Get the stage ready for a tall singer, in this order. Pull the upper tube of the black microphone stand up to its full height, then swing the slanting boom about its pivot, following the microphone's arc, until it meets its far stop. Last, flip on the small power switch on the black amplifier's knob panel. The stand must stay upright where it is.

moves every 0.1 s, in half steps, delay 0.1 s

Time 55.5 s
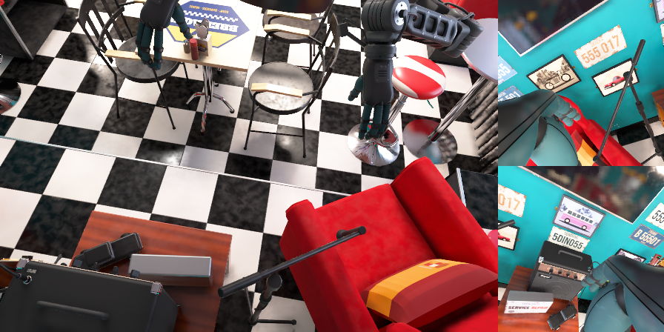C560 R465635406506600496448500415096t515488623i521606624m504606625r487607622e413620488 L574657379495600495491505600096t515512623i521394624m504394625r487393622e649648444

hold
B504500505
B513500519
B525500538
B536499554
B543497563
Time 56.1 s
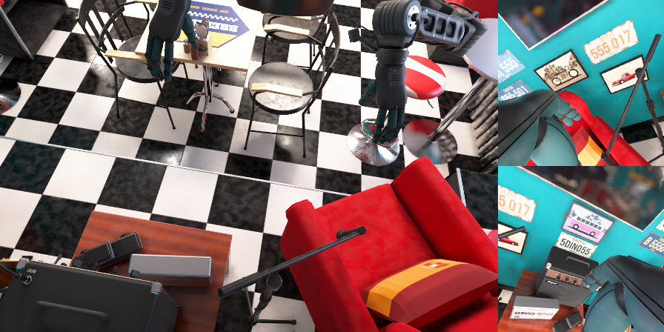C560 R473635394507600497454500411096t515488623i521606624m504606625r487607622e415620477 L584657375496600495484505599096t515512623i521394624m504394625r487393622e653648445

B545496565
B542494561
B534493551
B523495535
B510498516
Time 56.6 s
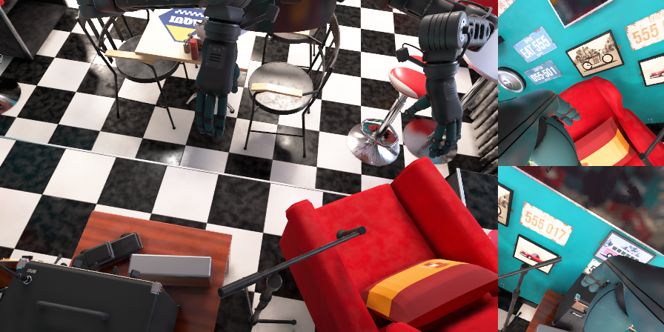C560 R498635362507600498474500404096t515488623i521606624m504606625r487607622e425620429 L610656367497600494464505593096t515512623i521394624m504394625r487393622e664648450

hold
hold
hold
hold
hold
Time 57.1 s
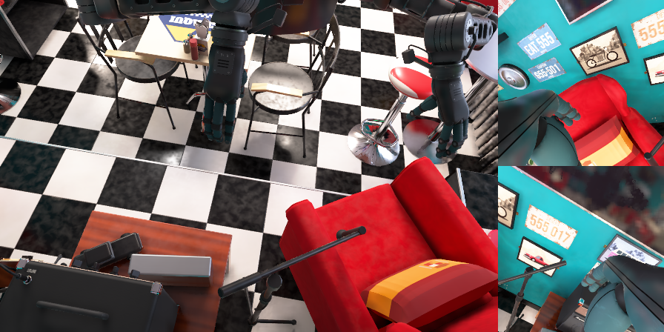C560 R500635360507600498475500403096t515488623i521606624m504606625r487607622e427620424 L612657367497600494462505593096t515512623i521394624m504394625r487393622e665648451

R502528482499502494500t500504501i500496501m500495500r500495500 L476498485489496502500t500496501i500504501m500505500r500505500
R501558462496504487500t500512501i500488501m500488500r500488500 L451494470478492506500t500489501i500512501m500512500r500512500
R500582447496506481500t500511501i500486501m500488500r500488500 L432492462468490508500i500514501m500512500r500512500
R500592439492508476500t500513500i500488500m500488500r500488500 L426492461461490511500t500487500i500512500m500512500r500512500
R498600436491508472500t500512500i500489500m500488500r500488500 L420494460459488510500t500488500i500511500m500512500r500512500
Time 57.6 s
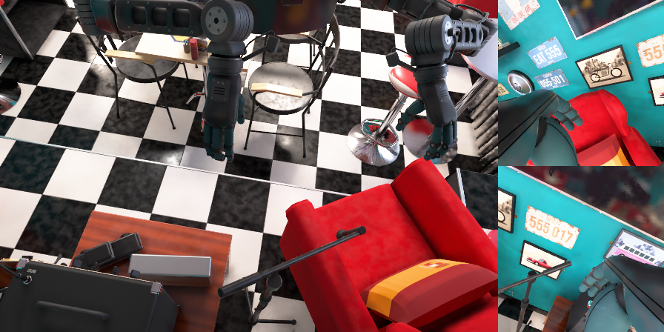C560 R501647352517598496472501404079t515499624i521592626m504595625r488595622e425625423 L602655360494597477457518588080t515502624i521408626m504405625r488405622e661649447

R496600436492510468500t500512500i500489500m500488500r500488500 L420494462459488510500t500487500i500511500m500512500r500512500e464514464
R496600436491512464500t500513500i500489500m500488500r500488500 L420492462459488512500t500487500i500511500m500512500r500512500
R496602436489512461500t500505500i500499500m500499500r500495500 L424496463459488512500t500495500i500501500m500501500r500505500
R496602436489512461500t501518498i500492499m500496499r500496500e489548506 L426500463459488510500t501482498i500508499m500504499r500505500
R496602436489512461500t500502500i500497500m500496500r500498500 L432504462464488509500t500497500i500503500m500504500
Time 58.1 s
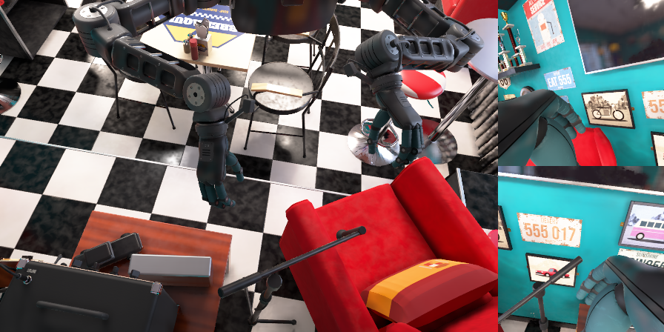C560 R502673334545588486463504407050t515515624i521580626m504581625r488579622e421640424 L581653349489581443444543571051t515485624i521420626m504419625r488420622e651654437

R498602436488512459500t501512498i500490499m500493499 L444506463468490508500t500489498i500509499m500506499
R500604437488512459500t499495500i500501500m500498500 L456510467474492507500t499506500i500499500m500502500e460514478
R504604438488514459500t499496500r500499500 L475508481
R506602436490514459500t499493501 Lt500506501
R510600439489512463500
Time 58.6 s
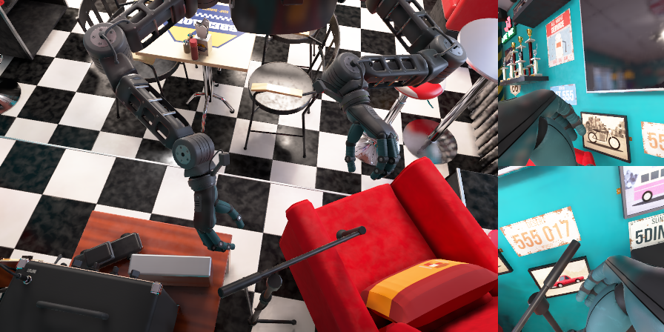C560 R503699317571565472455510411041t515519624i521576625m504576625r488577622e422654423 L570654340490566426437553557042t515481624i521424625m504424625r488423622e639658430

R513594443490510467500
R516580452493508474500
R516562460494506480500
R509532475496506489500
R504512491
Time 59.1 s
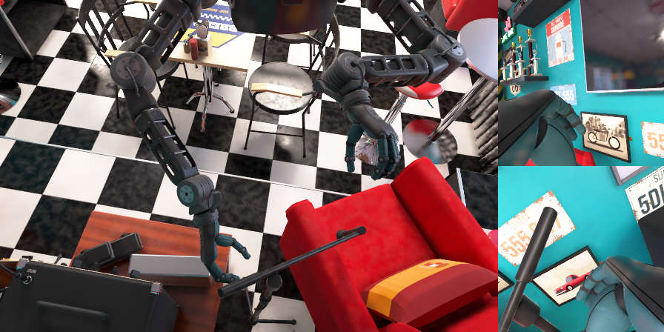C560 R507719303582544463452516414044t515517624i521577625m504577625r488577622e435673418 L570654340490567426437553557044t515482624i521423625m504423625r488423622e639658430

hold
R500500500500500500500
hold
hold
R523504488t500505500i500496500m500496500r500495500
R547508477
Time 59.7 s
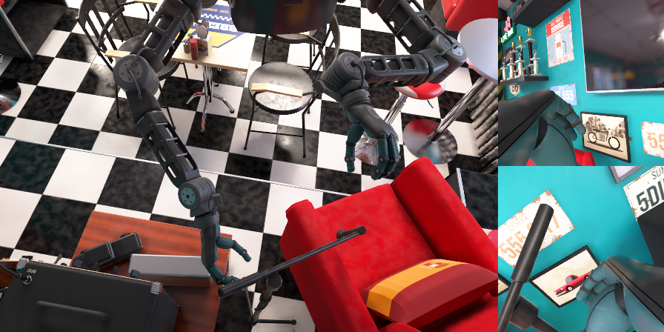C560 R507719303581544462452516414044t515517624i521577625m504577625r488577622e435674418 L570654340489567426437553557044t515482624i521423625m504423625r488423622e639658430

R565508470t500505500i500496500m500496500r500495500
R561510469t500504500i500496500m500496500r500495500
R554508472t500504500i500496500m500496500r500495500
R547504477t500504500i500496500m500496500r500495500
R536502483t500504500i500496500m500496500r500495500
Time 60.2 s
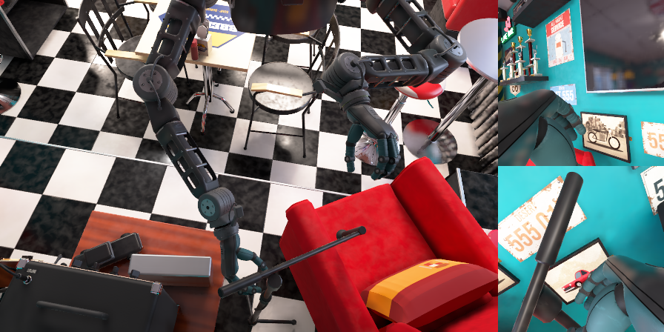C560 R521722297582544463452516414031t515524624i521570625m504570625r488569622e450676412 L570654340489567426437553557044t515482624i521423625m504423625r488423622e639658430

R523504488t500504500i500496500m500496500r500495500
R511502494t500504500i500496500m500496500r500495500
Rt500504500i500496500m500496500r500494500
Rt500504500i500496500m500496500r500494500
Rt500504500i500496500m500496500r500494500
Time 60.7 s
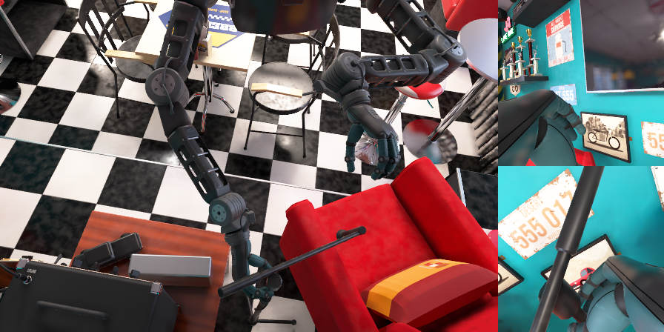C560 R527722294582544462452516414019t515530624i521564625m504564625r488561622e457676410 L570654340489567426437553557044t515482624i521423625m504423625r488423622e639658430

Rt500504500i500496500m500501500r500499500
Rt500502500i500496500 L500500500
Rt500499500i500496500
Rt501507498i500497499m500498500r500497499
Rt502523492i499489496m500493498r500495498
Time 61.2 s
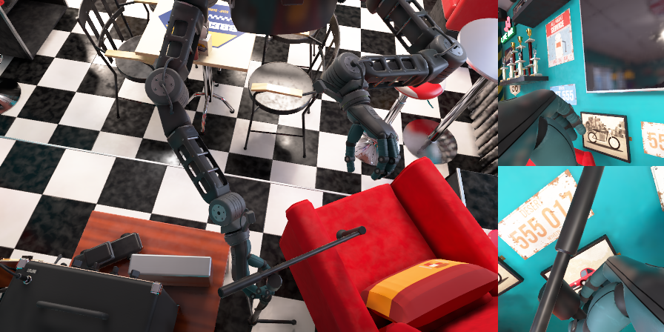C560 R527722294581544462452516414014t515533624i521559626m504564625r487559622e456676410 L570654340489567426437553557044t515482624i521423625m504423625r488423622e639658430

Rt504535483i499481491m500489496r501494498
Rt504536482i499480491r501493497
Rt505538479i499479490m501489495r501492497
R500490500
R500476500
R498454502t507537480i502478490
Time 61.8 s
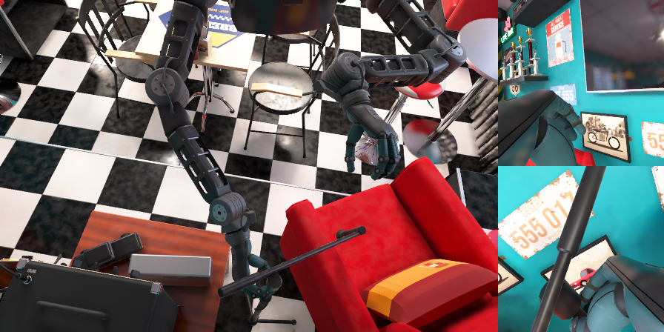C560 R527722294581545462452515414009t514536624i518558625m504562625r487559622e456676410 L570654340489567426437553557044t515482624i521423625m504423625r488423622e639658430

R498428500e470462496
R499394494e467446491
R498368491 L499496496498500500500
R496366497
R496370497
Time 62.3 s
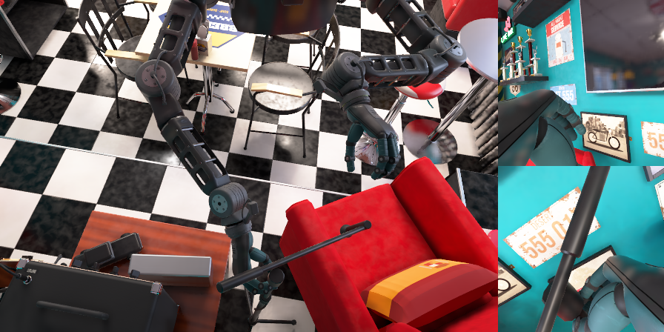C560 R527706294581545462451516414008t511536624i521557625m504562625r486560622e451667408 L570654341489566426437553557044t515482624i521423625m504423625r488423622e639658430

R499372496
R499370496
R496374497498500498500
R496382497
R496394497
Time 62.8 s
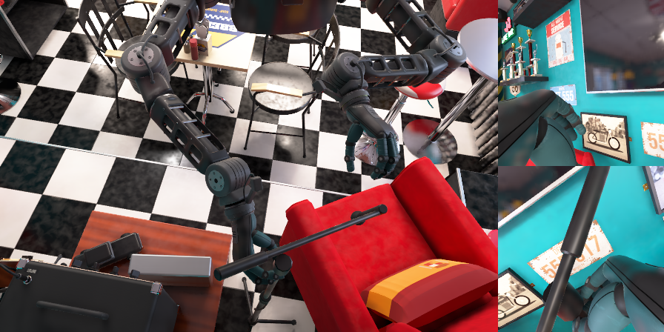C560 R527677294581545462451516414008t511536624i521557625m504562625r486560622e447654407 L570654341489566426437553557044t515482624i521423625m504423625r488423622e639658430

R496408497
R496426497
R498442498
R498456498
R496468497
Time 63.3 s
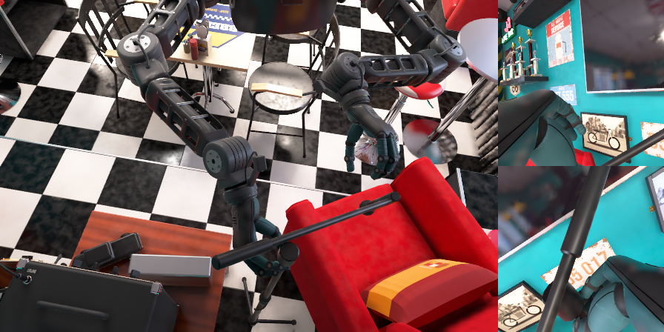C560 R527659294581545463451516414008t511536624i521557625m504562625r486560622e447646407 L570654341490566426437553557044t515482624i521423625m504423625r488423622e639658430

R496472497
hold
hold
hold
R500494498t505520492i499490496m500494498r501496499
R500504498t501500500i500500501m500499500r500499500
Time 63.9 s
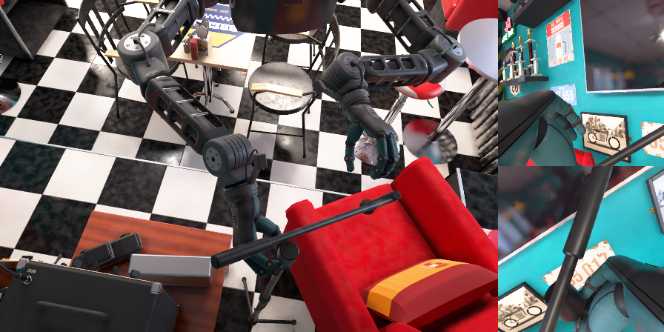C560 R527658294581546463451516414008t509536623i521556625m504562625r486560622e447646407 L570654341490566426437553557044t515482624i521423625m504423625r488423622e639658430

R496508497t500498500i500502500m500502500r500502500
R494512499t501497500i500504500m500505500r500505500
Rt502489500i500511500m500511500r500512500
Rt505482499i500518500m500515500r501516499
R493508505t505483500m500509500r501511499
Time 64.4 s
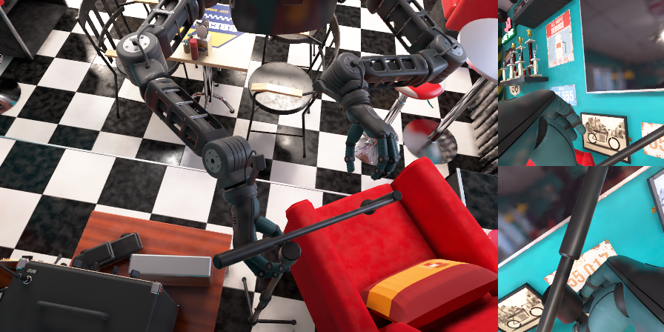C560 R527659294582544462452516414019t510530624i521561625m504568625r486565622e447646407 L570654340490566426437554557044t515482624i521423625m504423625r488423622e639658430

R484506509t504492500r501506499
R466504516t502500501
R451502523
R437502528
R433502532e438494535 L500500500
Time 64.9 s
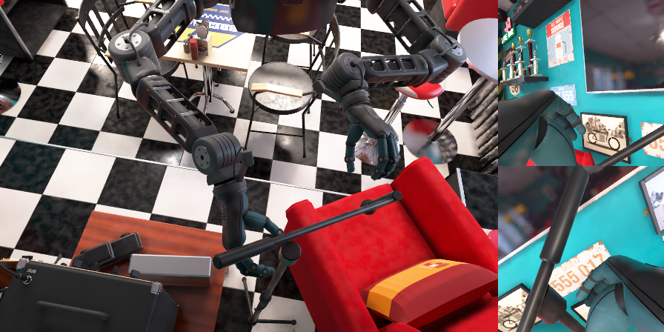C560 R519660298581544462452516414044t515517624i521576625m504577625r487577621e437647412 L570654340489566426437554557044t515482624i521423625m504423625r488423622e639658430

R442500527
R457498520
R479502512
hold
hold
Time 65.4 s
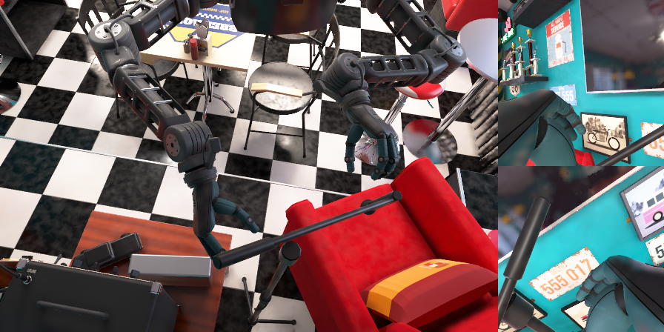C560 R507660303581544462452516414044t515517625i521576625m504577625r487577621e429647417 L570654340489566426437554557044t515482624i521423625m504423625r488423622e639658430

hold
R475516505500504498500t500506500i500496500m500495500r500495500 L499516475t500495500i500504500m500504500r500505500
R447532510502510498500 L495532452
R422546515505516497500i500496500r500495500 L492546437500502502500t500495500i500504500m500504500r500505500
R417548518505518497500t500505500i500496500m500496500r500495500 L492548437t500496500i500504500m500504500r500505500e477514491
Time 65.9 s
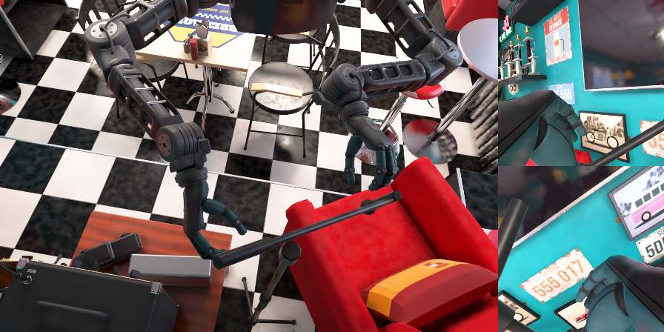C560 R500664304580544459448517416035t515522625i521573625m504572625r487573621e425648419 L569658334489566426437553557036t515478624i521427625m504427625r488427622e637660429

R412554521505520495500t500504500i500496500m500496500r500495500 L495546444t500497500i500504500m500504500r500505500e477510491
R410552523505522495500t500504500i500496500m500496500r500495500 L493536454498502502500t500497500i500504500m500504500r500505500
R409552525505524495500t500505499i500496500m500496500r500495500 L494528466t500497500i500504500m500504500r500505500
R409552525505526495500t500505499i500496500m500496500r500495500 L498518479500500500500t500496500i500504500m500504500r500505500
R409552525507526495500t500504500i500496500m500496500r500495500 L500508490i500504500m500504500r500505500
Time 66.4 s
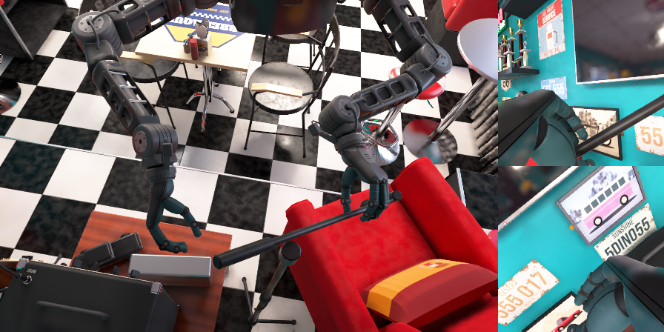C560 R476678309572543445433523430023t515528624i521567625m504567625r487565621e414652431 L568668321487566426438553557026t515474624i521433625m504433625r488435622e631663427

R411552525507526495500i500496500m500496500r500495500 Lt500496500i500504500m500504500r500505500
R411552525507526493500t500502500i500496500m500496500r500495500 Lt500496500i500504500m500504500r500505500
R411552527507526493500t500504500i500496500m500496500r500495500 Lt500496500i500504500m500504500r500505500
R409550527507528495500i500496500m500495500r500495500 Lt499496500i500504500m500504500r500505500
R411552527507528495500t499504500i500496500m500495500r500495500 Lt499496500i500504500m500504500r500505500
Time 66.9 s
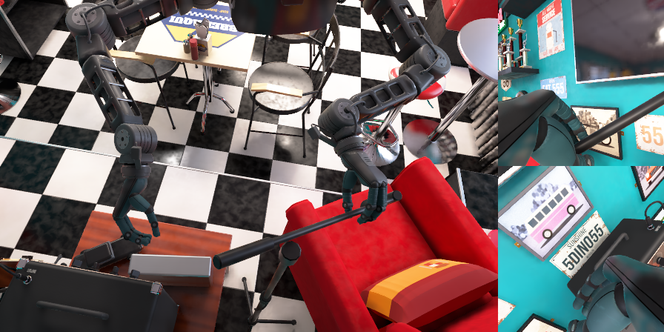C560 R452691315560543432420531449012t516533624i521561625m504561625r487558621e407655442 L568669321488566426438553557014t516468624i521439625m504439625r488442622e630663426

R413552526507528495500t499504500i500496500m500495500r500495500 Lt500496500i500504500m500504500r500505500
R413554528507528493500t500504500i500496500m500495500r500495500 Lt500496500i500505500m500504500r500505500
R415554528505526495500t500504500i500496500m500495500r500497500e490496520 L502492500503500496500t500496500i500505500m500504500r500503500
R415556528505526495500t500504500i500496500m500495500e490492520 L506484503504500491500t500499500i500505500m500504500
R415554526507526495500t500504500i500495500e493496515 L513466505507500483500t500500499i500505500m500504500
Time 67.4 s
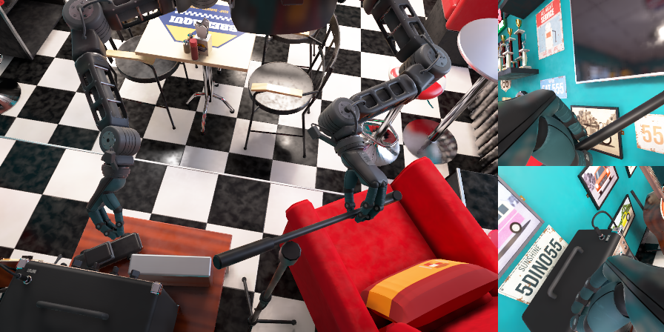C560 R428705322543544422411537472000t515539624i521555625m504553625r487551622e403655449 L568668321489567427439553558005t515465625i521445626m504445625r487448622e630663426

R415558526507528493500t500503499i500498499m500499499e495506513 L517450507513500476500t500495499i500501500m500499500r500502499
R417560527507526495500t502516494i499491497m500495498e498510508 L521430508516500471500t502474492i499507497m500502498r500503499
R420564525507526495500t504530485i498483492m500491495e499508504 L523418507517498465500t504456483i499515492m500506496r501505498
R422566525505524495500t505533483i498481491m501490495 L515422505519500463500t504465484i499516492m500508496r501504498
R424568526505524495500t503523489i498486493m501494497 L505426505519500463500
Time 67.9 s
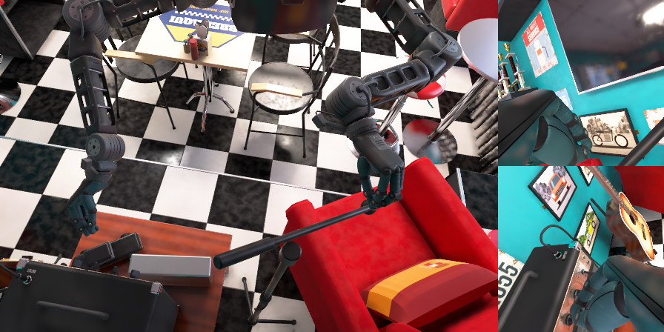C560 R404723329525547416410543498000t515550621i524551625m504548624r487551622e402656452 L573652323509577437455559566000t515449620i524452624m504448623r488453620e630649424

R428572525507524495500t501509495i496492496m501498499 L500422500519500463500m501507497e467432490
R433574521507522495500t500500499i497496499m499500500 L496422497520500461500t506480488i498516492m502508496e459428490
R437576520505520497500t499494501i498500500m499502501 L493424496520500461500t507479488m502509496e454434493
R446576518505518497500 L487426493519500463500t506481489i499514492m501508496e442438493
R460570515504514499500 L483432491519500467500t503489493i499509496m500506498r500499500e438444496
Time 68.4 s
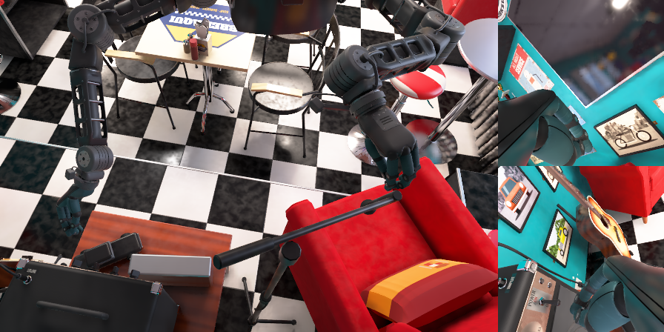C560 R386743334511551415413547517000t515547622i522554626m504548624r487551622e404662448 L573633323536580452475558577000t514448620i522452624m504447624r488453620e619632422

R474556509502510498500m499502501 L482436490516500469500t502497497i500504499m500503499r500498501e437448500
R487532506 L482450490513500474500t501506501i500499502m500500501r499497501
R496512501i500499500 L483462493508500479500t499509502i499496502m500499501r499497501
Rt499496500 L487474493507500485500t499508502m500498501
L493482495504500491500i500498500
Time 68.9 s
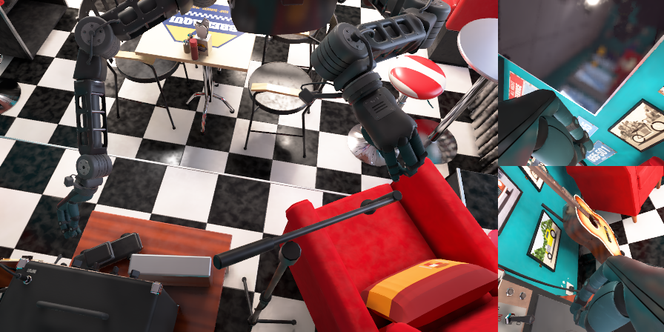C560 R382751335507552415414547521000t515546621i523554626m503548624r487551622e407666446 L569621321553575461487553584000t512454620i522452625m503448625r487450621e604623422

L496490497m500499501
L498496500500500498500
Lm500501500
Ri500499500 Li502495502
Rt500499501 L502506502498500502500t501503501i502492503r500499501
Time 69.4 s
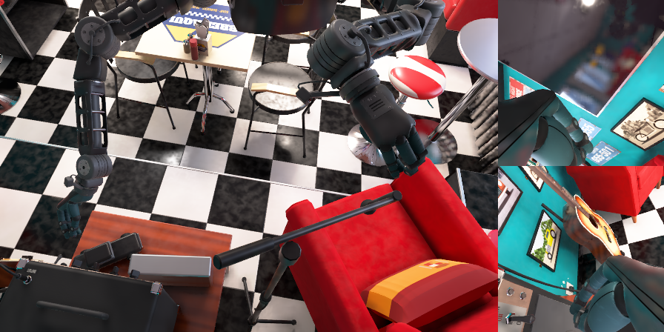C560 R382751335507552415414547521000t514544621i523553626m503550625r487551622e407666446 L568619321555574462489552584000t511456620i522453625m503446626r487450621e602622422

L507528518490500508500t501510502i503487503m500495500r500493501
Rt499500501i499499499 L514554533482502517500t501520502i501481502m500486500r500484501
L519568547477502526500t501526502i500478501m501482500r500475500
Ri499499499m501499500 L519572551471502533500t501521501i498482500m501480500r500481500e594554508
Ri500498500 L517572550467502534500i498488499r500487499e589556515
